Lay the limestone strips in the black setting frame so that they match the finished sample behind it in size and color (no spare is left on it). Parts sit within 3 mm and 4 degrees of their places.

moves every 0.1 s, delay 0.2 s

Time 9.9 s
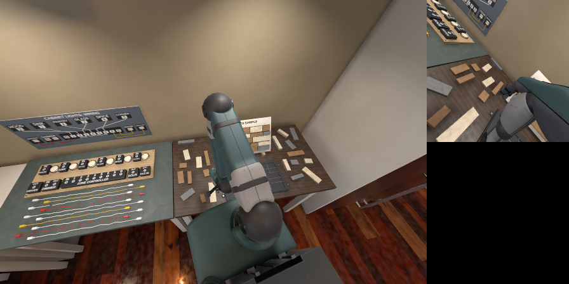C553 R498719345500600500467500594096t515488623i521606624m504606625e500585350

hold
Rm500498500
Ri498500500m500481499
Ri496500500m500456485
Ri495500500m501446462
Rm502460457
Ri498500500m502484470
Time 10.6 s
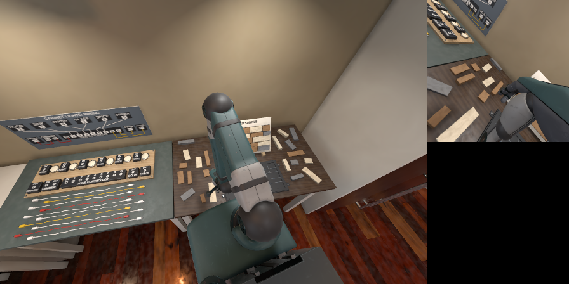C553 R498719345500600500467500594091t515488623i519605624m504582622e500585350

Rm501496488
Rm500499494
Rt500501500i500499500m500500495
R497501506500499499500t500509502i500492502
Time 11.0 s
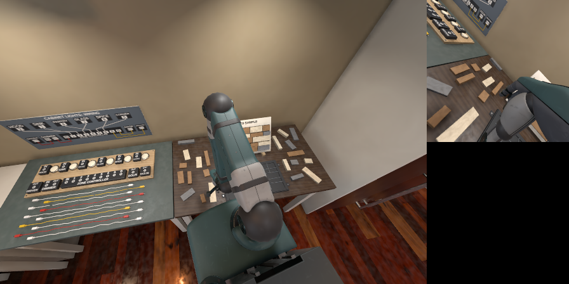C553 R498719345500600500467500594072t515488623i516605624m506544579e500585350

R492501516501496498500t500514503i500486503m500500497
R485501529503493497500t500507501i500493501m500499500
R479500541503491496500t500511502i500489502m500500499
R475497547504490495500t501523501i501478501m500500497
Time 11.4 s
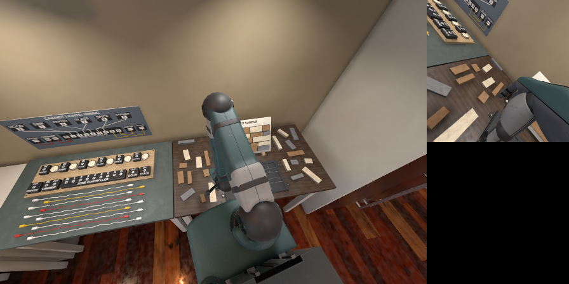C553 R497720348501600500464500593060t515496625i516597626m506544574e500584350

R473492548504490495500t500501500i500499500m500501500
R472488546504490495500t500506500i500494500m500500499
R472485545504490495500t499486498i499514498m500500502
R471482543504490496500t500500499i500500499m500499500
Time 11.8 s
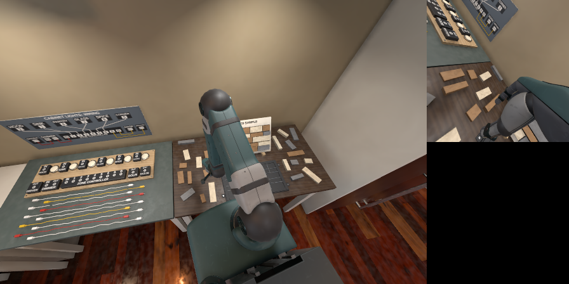C553 R487719366507600506452498587035t516512627i516580628m506544572e498579347

R471479542504490496500t500509499i500491499m500500497
R472476540504490496500t500494499i500507499m500500501
R472473538504491496500
R472470536504491496500t500488499
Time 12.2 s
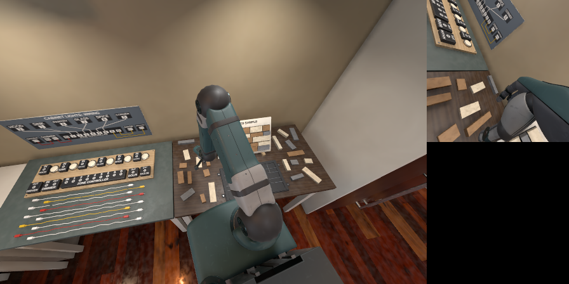C553 R476712385513598513439498579039t515509626i516583627m506543572e496573343

R472467535504491496500
R472465532504491496500
R472463530504491496500
R473461528504491496500
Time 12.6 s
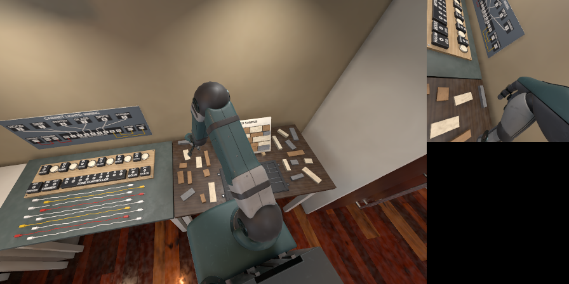C553 R464699401517596520429498570055t515499625i515595626m506543574e495568339

R474459526504492496500
R475457523504492496500
R476456521504492496500
R479460517504493497500
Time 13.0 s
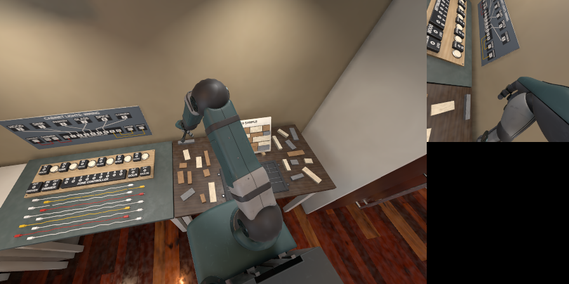C553 R453683413520594528421499561056t515498625i515595626m506544574e494564335

R484469512503495498500
R490481506502497499500
R496492502501498499500
hold
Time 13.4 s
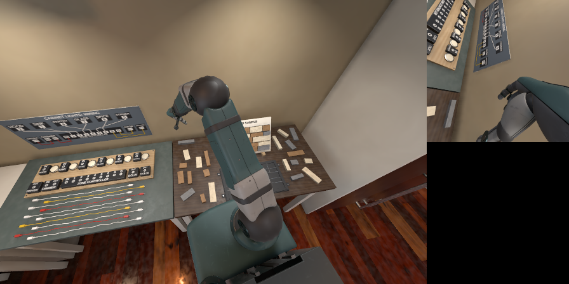C553 R444667421521591535415500552056t515498625i515595626m506544574e494560332

hold
hold
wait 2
R500502500
R500506500e500506500
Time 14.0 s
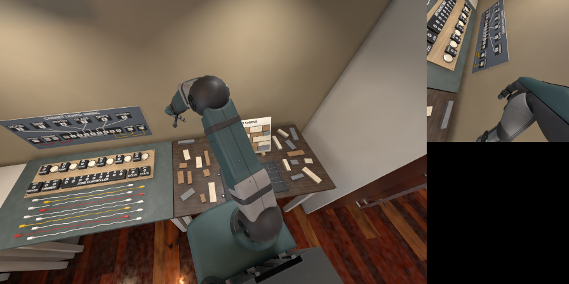C553 R443664421521591536414500551056t515498625i515595626m506544574e494560332

R500510500e500511500
R501513500e501514499
R501516500e500517500
R500521500e500521500
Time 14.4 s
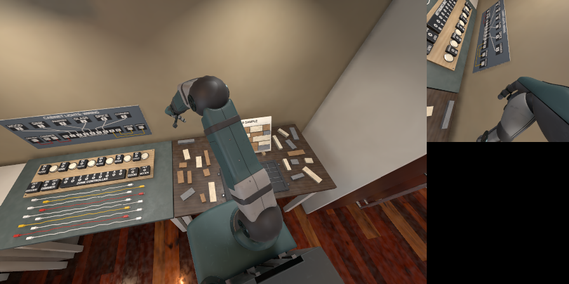C553 R443665421521591536414500551056t515498625i515595626m506544574e494560332

R500524500e499523501
R500527501e499524502
R500524500e499522501
R500522500e500522500
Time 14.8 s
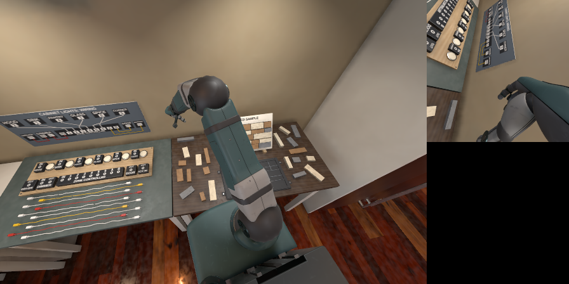C553 R443665421521591536414500551056t515498625i515595626m506544574e494560332

R500522500e500522500
R500521500e500522500
R500520500e500521500
R500521500e500521500
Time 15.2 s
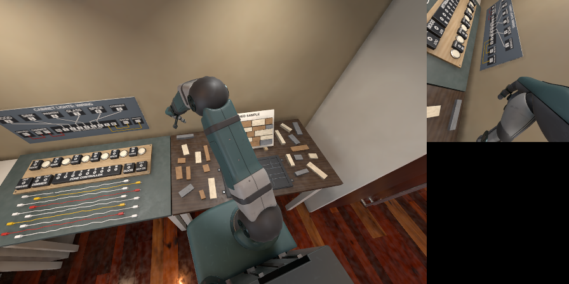C553 R443666421521591536414500551056t515498625i515595626m506544574e493561333

R500521500e500521500
R500521500e500521500
R500520500e500521500
R501520500e500521500
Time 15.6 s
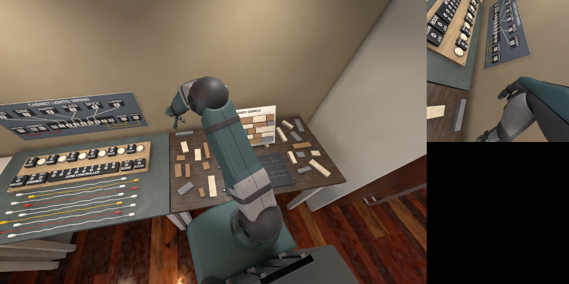C553 R443666421521591536414500551056t515498625i515595626m506544574e493561332

R501521500e500521500
R500522500e500521500
R500521500e500521500
R500520500e500521499
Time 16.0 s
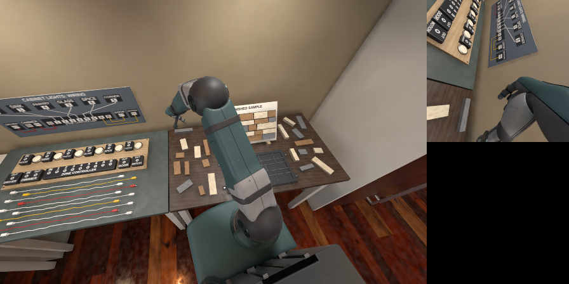C553 R443666421521591536414500551056t515498625i515595626m506544574e493561332

R500521500e500522500
R500521500e500521500
R500520500e500520500
R500521500e500520500
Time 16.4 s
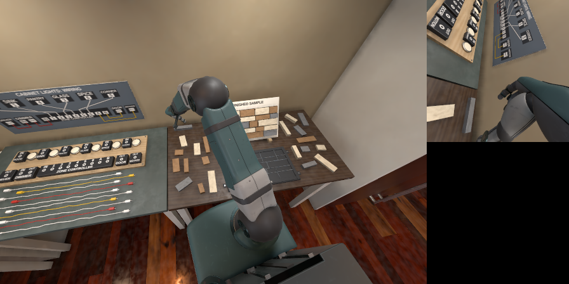C553 R443666421521591536414500551056t515498625i515595626m506544574e493561332

R500520500e500521500
R500521500e500521500
R500521500e500521500
R501521500e500521500
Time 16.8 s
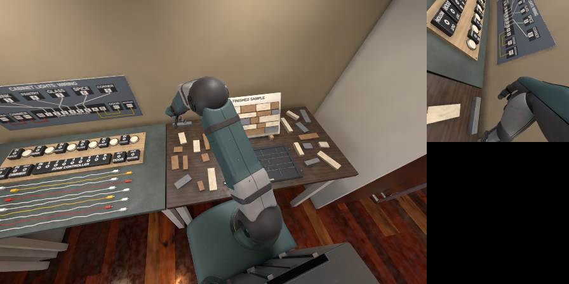C553 R443666421521591536414500551056t515498625i515595626m506544574e493561332

R500520500e500521500
R500521500e500521500
R500521500e500521500
R500520500e500521500
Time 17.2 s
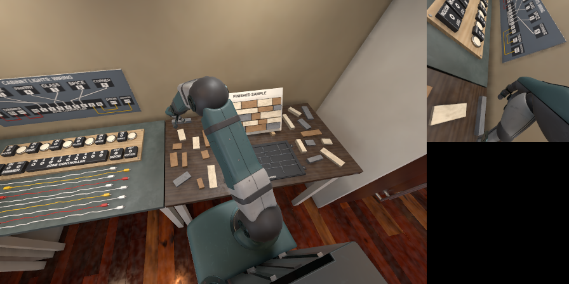C553 R443666421521591536414500551056t515498625i515595626m506544574e493561332

R500521500e500521500
R500521500e500521500
R500520500e500520500
R500517500e501518499
